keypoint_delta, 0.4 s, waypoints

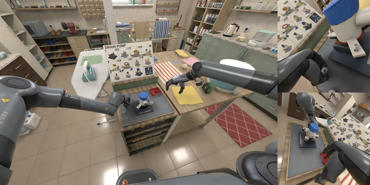R 248 454 470, -1 100 1, -89 -1 45, 70, tips 16 3 124, 27 90 125, 6 90 125, -13 40 67. L -94 592 444, 0 100 0, -20 0 -98, 16, tips 17 -30 123, 25 -63 125, 6 -61 124, -13 -40 59. Base. Head -6 46. Camera 619, 0 71 70, 100 0 0

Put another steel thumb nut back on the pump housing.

R500500500496500502504500498t500500500i500500500m500500500r500500500 L521464509501500515500499485t501489497i499507498m500505498r500499499 B500500500 E499500
